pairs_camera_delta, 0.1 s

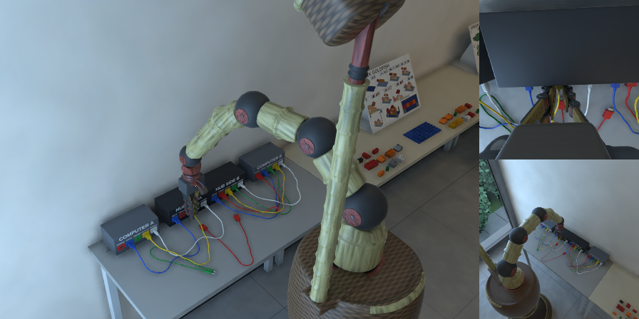R -184 205 1990, -3 79 61, 76 -38 53, 14. Base. Camera 1423, 3 -79 -61

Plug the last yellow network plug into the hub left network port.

position x=+2 y=+1 z=-2 rotation rx=-0.1 ry=+0.3 rz=+0.1 grip=+15 | base forward=+0 left=+0 turn_left=+0.0
